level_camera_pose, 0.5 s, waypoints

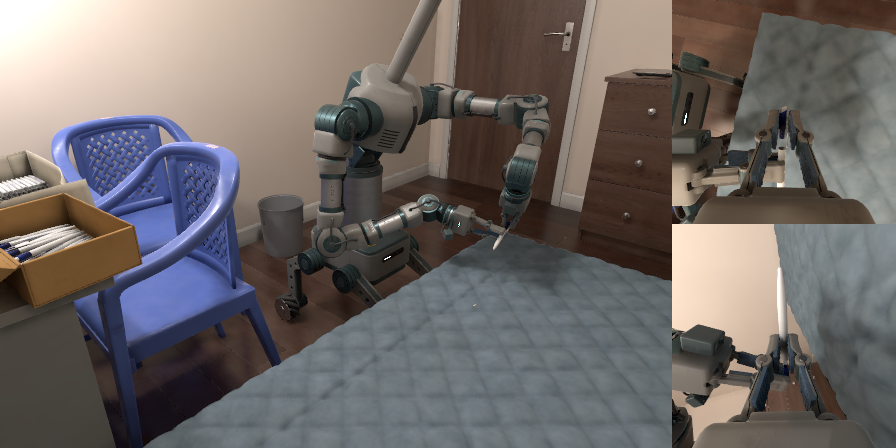R 457 571 1218, 84 18 -51, -8 98 21, 9. L 502 555 1262, 13 86 48, 84 16 -52, 12. Base. Camera 691, -1 40 92, 100 2 0
R614643554584518449492598521009 L625639566513586548584516448012 B500500500

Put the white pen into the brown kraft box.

R614643554584518449492598521000 L624639563512587548584517449000
